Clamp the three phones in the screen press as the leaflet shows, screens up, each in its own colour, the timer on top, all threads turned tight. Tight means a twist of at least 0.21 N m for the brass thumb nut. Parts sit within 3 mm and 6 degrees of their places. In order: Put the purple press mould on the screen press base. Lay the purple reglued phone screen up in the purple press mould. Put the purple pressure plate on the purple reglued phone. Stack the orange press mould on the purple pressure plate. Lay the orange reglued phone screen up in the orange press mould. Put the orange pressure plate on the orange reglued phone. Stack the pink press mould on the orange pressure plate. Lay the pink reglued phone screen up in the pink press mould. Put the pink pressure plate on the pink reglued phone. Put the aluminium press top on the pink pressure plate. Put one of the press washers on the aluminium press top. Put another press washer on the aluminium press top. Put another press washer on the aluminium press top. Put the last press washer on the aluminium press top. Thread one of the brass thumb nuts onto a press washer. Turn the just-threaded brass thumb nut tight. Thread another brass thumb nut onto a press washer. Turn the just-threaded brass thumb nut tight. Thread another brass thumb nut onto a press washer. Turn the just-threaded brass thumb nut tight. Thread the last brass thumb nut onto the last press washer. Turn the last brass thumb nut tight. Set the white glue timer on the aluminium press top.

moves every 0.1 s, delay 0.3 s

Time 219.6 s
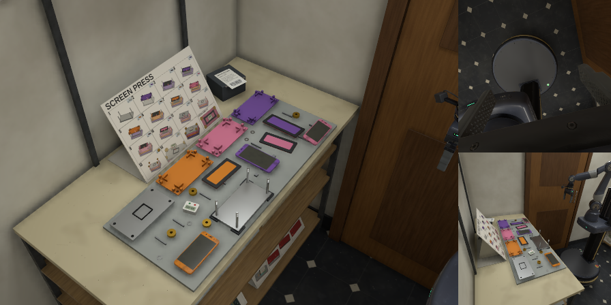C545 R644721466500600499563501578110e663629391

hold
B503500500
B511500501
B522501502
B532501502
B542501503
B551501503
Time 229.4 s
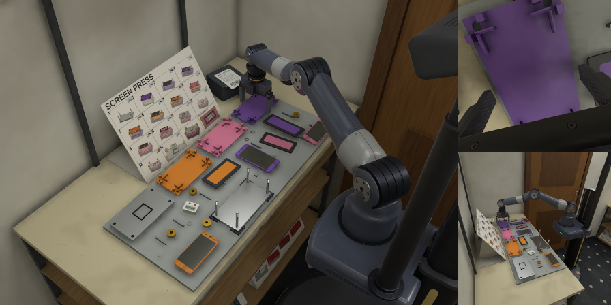C545 R522784595501600499580499440110e556695524

R501499499500500501481
hold
R501499500500500500500
R500499500
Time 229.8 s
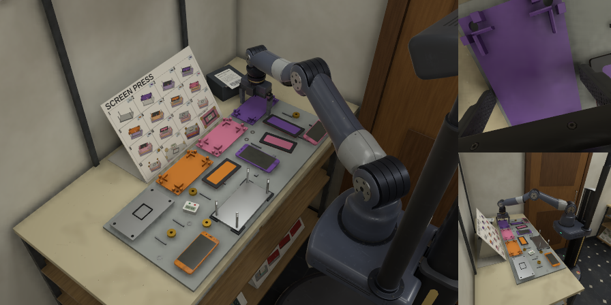C545 R522785595501600499580499440110e556696524

hold
hold
hold
hold
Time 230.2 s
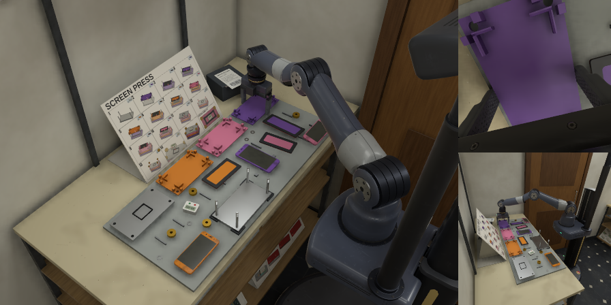C545 R522785595500600499580499440100e556696524

R501491498
R500481496
R499470488
R498464476
R496469462
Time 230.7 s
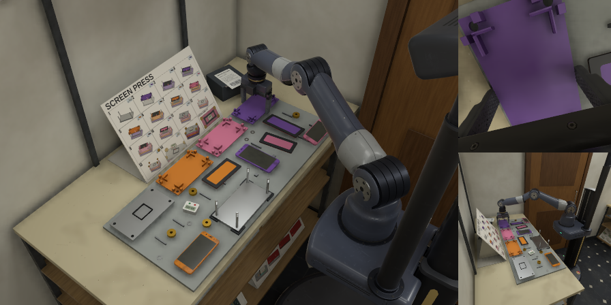C545 R522782595500600499580499440099e556695524

R494480452
R494488447
R494491448
R494493448
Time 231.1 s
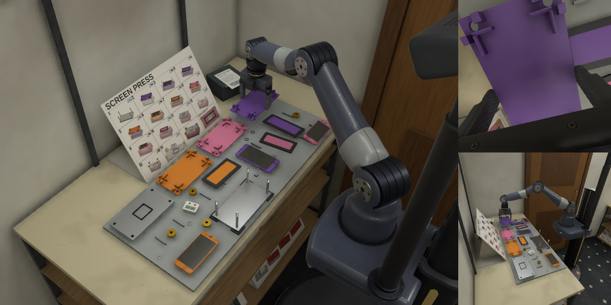C545 R520770582500600499580500440099e556678516

R495493448
R495492448
R494492446
R494492447
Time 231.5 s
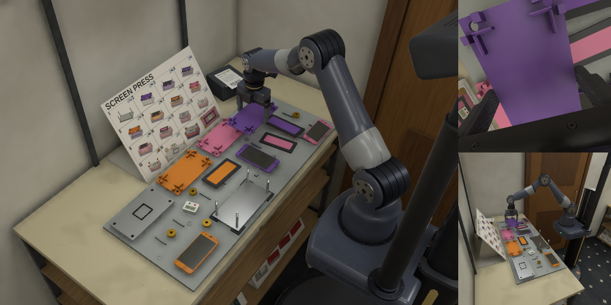C545 R517766560500600499580499440099e556661503

R494493448
R494493447
R494492448
R495492448
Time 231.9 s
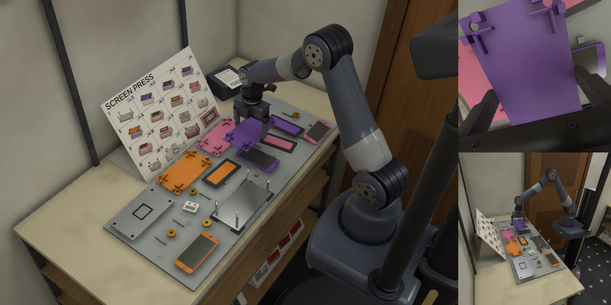C545 R514763536500600500580499440099e556650489

R495493447
R494493449
R494493448
R494493447
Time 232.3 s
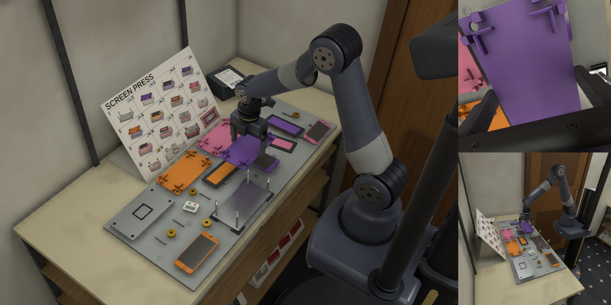C545 R512760513501600500580499440099e557643476

R494495448
R495502453
R496510460
R497514475
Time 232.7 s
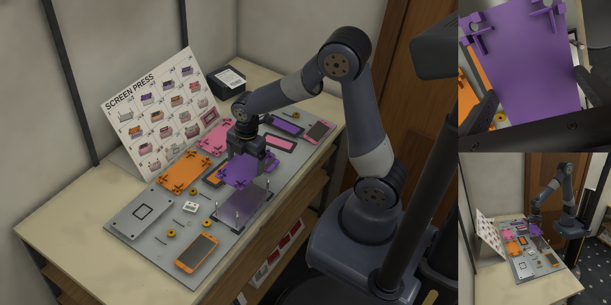C545 R509758490501600500580499440099e560638464

R499515489
R500509497
R500503500
hold
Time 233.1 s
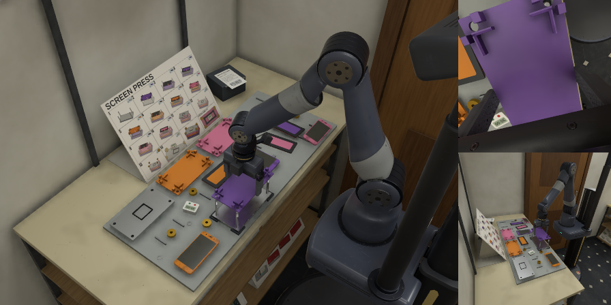C545 R507762476501600500580499440099e558637458

hold
hold
R501499500
R502499501
R502500501
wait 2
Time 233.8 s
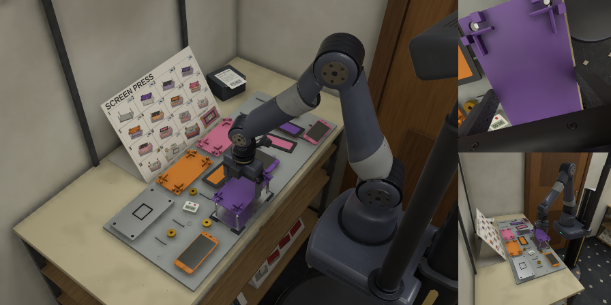C545 R507764476501600499580499440099e556638458

hold
R501502500
R500505500
R500508500
R501510500
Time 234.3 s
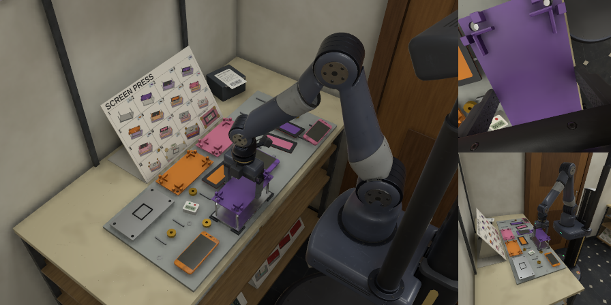C545 R507764476501600499580499440099e556638458

R501511500
R501510500
R501506500
hold
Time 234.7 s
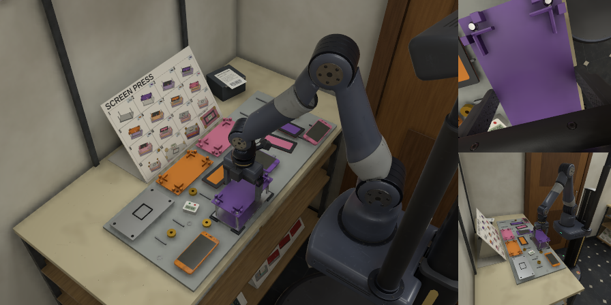C545 R507768476501600499580499440099e553640459

hold
hold
R501506500
R501515500
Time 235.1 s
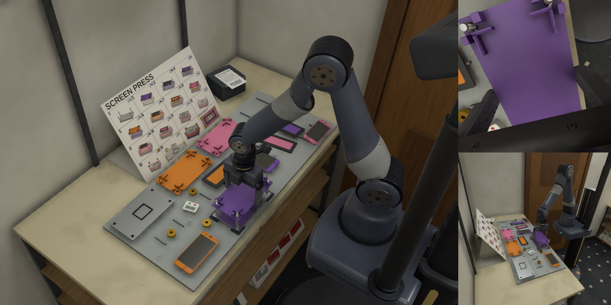C545 R507771476501600499580499440099e551641460

R500523500
R501526500
R501520500
R501511500
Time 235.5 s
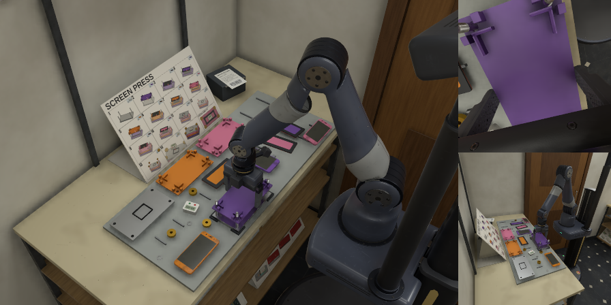C545 R507775476501600499580499440099e548643461

R501504500
hold
hold
R501502500499500499510
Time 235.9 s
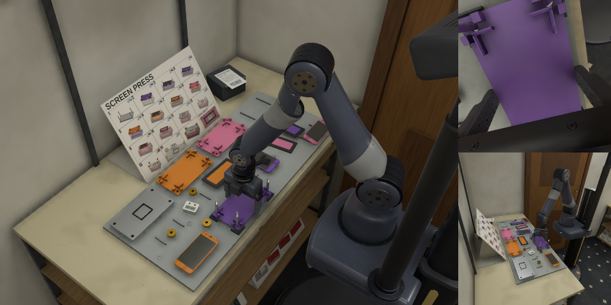C545 R507783476500600500580500440099e542647463

R501502500499500499508
R500502501
hold
R501495500500498500500
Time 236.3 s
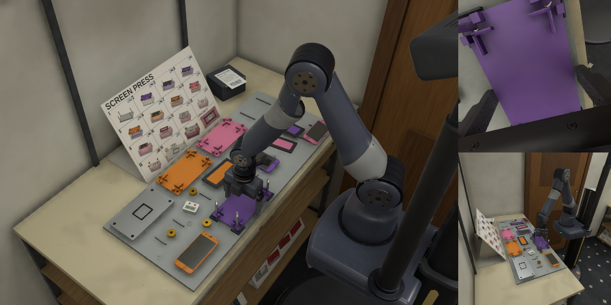C545 R507783475500600500580500440108e542647463

R501487500500495500500
R501473500500488500500
R501458501500479500500
R503451507500469500500
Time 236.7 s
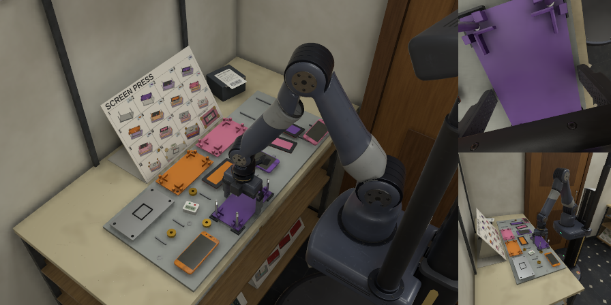C545 R507782476501600500581499442107e542648463

R506454517500462500500
R510468530501460500474
R514486543501461500500
R516502550500465499500
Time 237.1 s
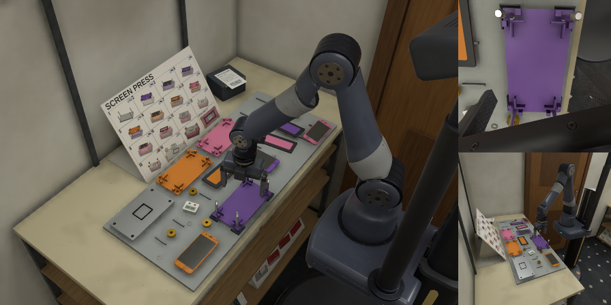C545 R507764478500600500597500475107e554639459

R517509553500467499500
R516512551501469500500
R516513551501470500500
R515517548501471499500
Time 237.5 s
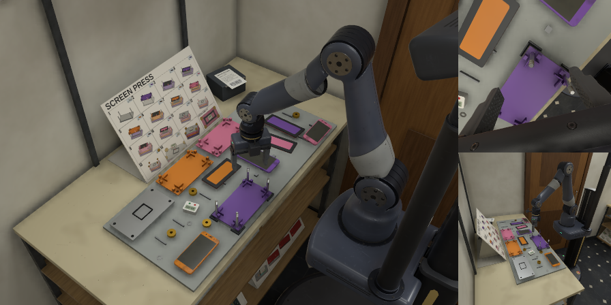C545 R513759497500600499595500532083e561637464

R514524545501471499500
R511526533501478500500
R506523517501490500500
R502515505
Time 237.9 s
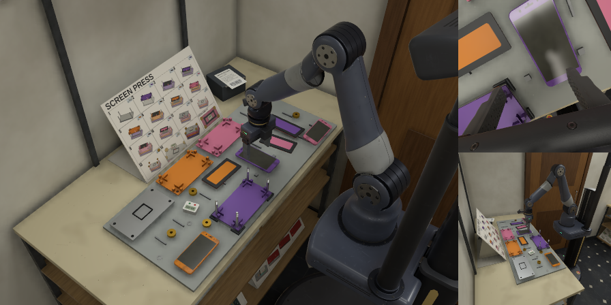C545 R520766518500600500571500570081e559642477

R501507501
R501501500500500500500
hold
hold
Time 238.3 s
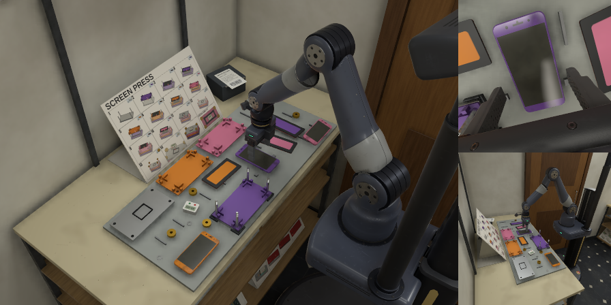C545 R522775525500600500560500580081e556648486

R500504500
R500509500
R500515500499500500500
R500518500
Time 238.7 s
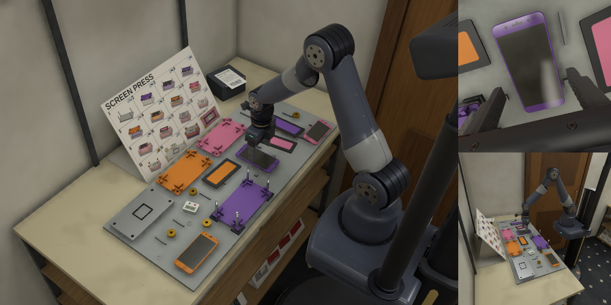C545 R522775525500600500560500580081e556649487

R501515500
R501509499
R501504499
hold
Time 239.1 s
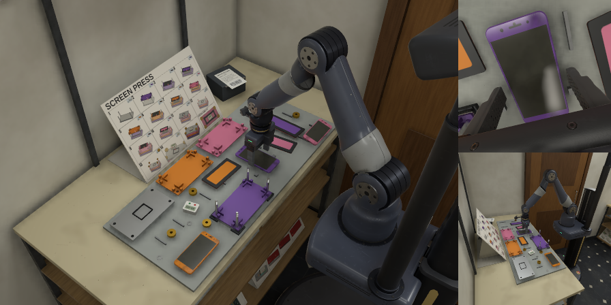C545 R522782525501600499560501580081e553652490

hold
R501499500500500501479
hold
R501499500500500500500
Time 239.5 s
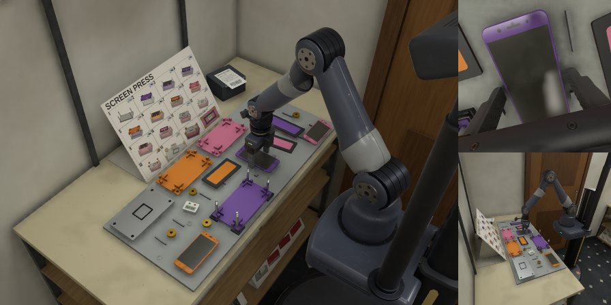C545 R522784525501600499560501580081e552654491

hold
hold
hold
hold
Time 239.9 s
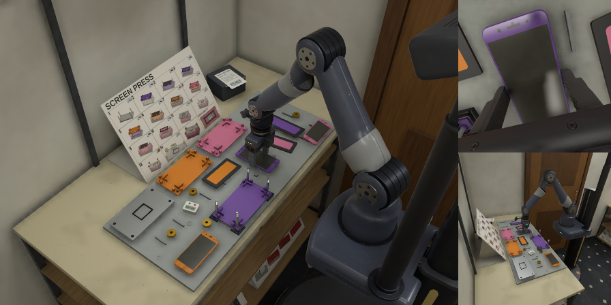C545 R522784525500600499560501580070e553653491

hold
R500491500500497500500
R500481500500492500500
R501466499500482500500
R501456498500472500500
R498457489500467500500
R494467478500466500500
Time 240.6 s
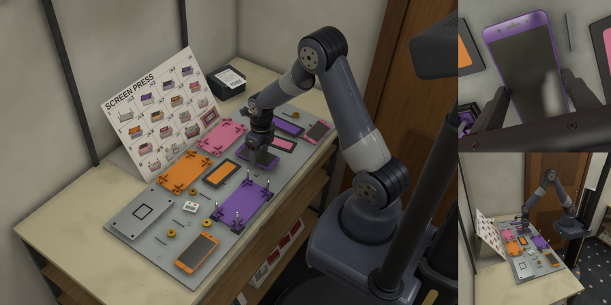C545 R522780525500600499555501583070e554651489

R490481465500467500500
R487490455500467500500
R486494450500466500500
R486494449500467500500
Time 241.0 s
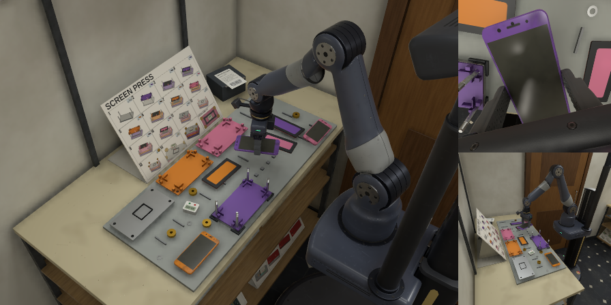C545 R520763521500600499512501599070e561642479

R486494450499467500500
R487495451499467500500
R488499456499469501500
R490504464499473501500
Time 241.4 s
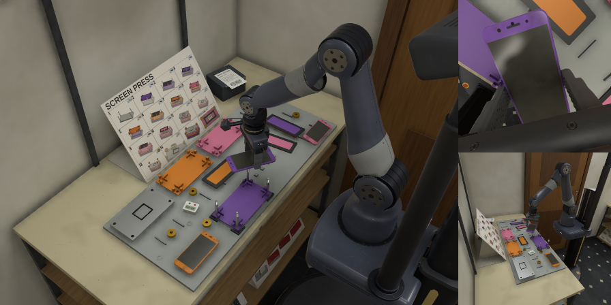C545 R514760500501600500461501592070e561638467

R493514476499483500500
R497524486
R499530495500499501500
R500531499500500501500
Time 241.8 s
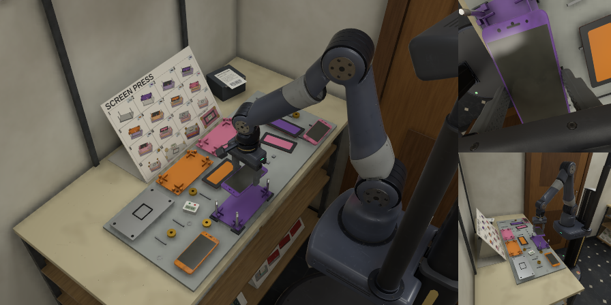C545 R509759481501600499424501564070e560637459

R501526500
R501520500
R501509500
R501502500
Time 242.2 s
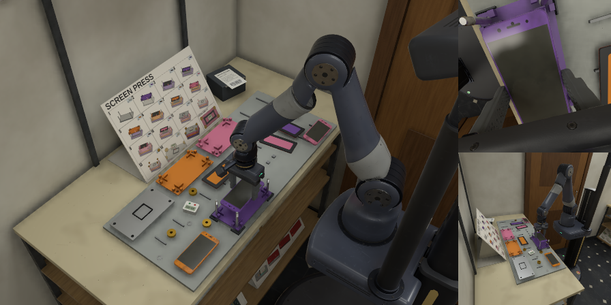C545 R508772477501600499420501560070e550642461

hold
hold
R501501500
R501504500
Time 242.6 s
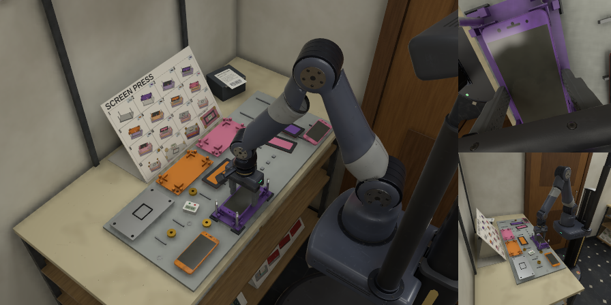C545 R508778477501600499420501560070e546644463

R501506500
R501506500
R500505500
R500505500
hold
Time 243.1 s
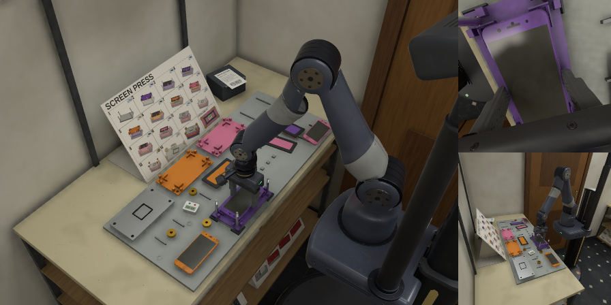C545 R508779477501600499420501560070e545646463

hold
R501501500500500500510
R501501500500500500508
hold
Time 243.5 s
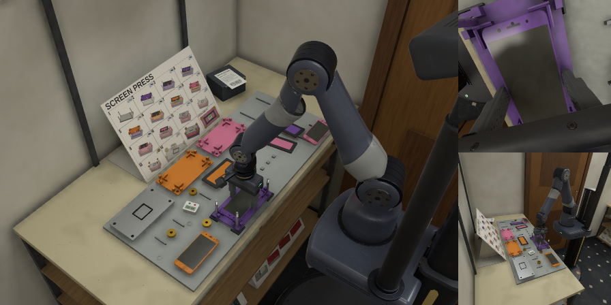C545 R508781477501600499420501560070e543647464

hold
R501499500
R501492501500502500500
R501483501500504500500
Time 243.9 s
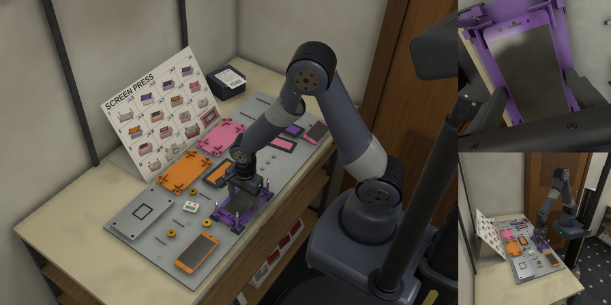C545 R508782477501600499420501560078e543647464

R502469501499510500500
R503458504499516499500
R507456514499522499500
R513466526498525499504
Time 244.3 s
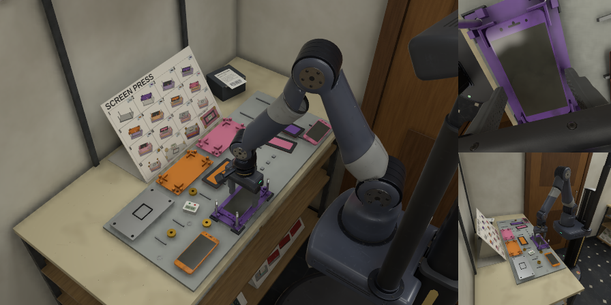C545 R508777477501600499423501564078e546645463

R518482537498524499500
R521497544498522499500
R522506546498520499500
R522509547499519499500
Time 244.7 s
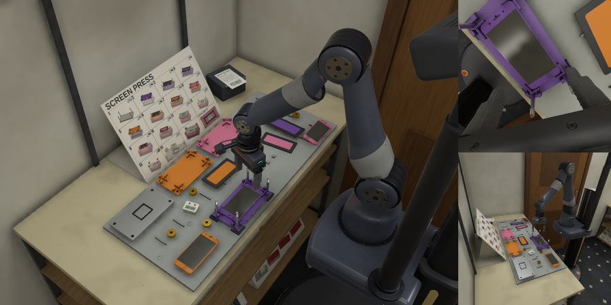C545 R511760485501600496448504586082e559637461

R521509546499518499500
R522510547499518499500
R522510547499519499500
R521509546500519500500
